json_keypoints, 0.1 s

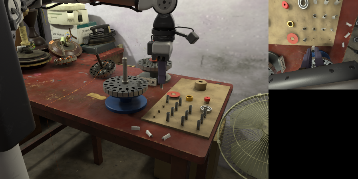R 642 -210 107, 0 0 -100, -100 -5 0, 10. Base. Camera 9 -319 354, 87 28 -41, 30 -95 -1
{"arm": {"points": [641.4, -210.3, 226.7, 656.7, -209.6, 106.7, 626.4, -211.2, 106.7]}, "base": [0.0, 0.0, 0.000]}

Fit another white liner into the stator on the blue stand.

{"arm": {"points": [646.7, -196.7, 246.7, 659.4, -190.4, 126.6, 632.7, -202.2, 126.7]}}
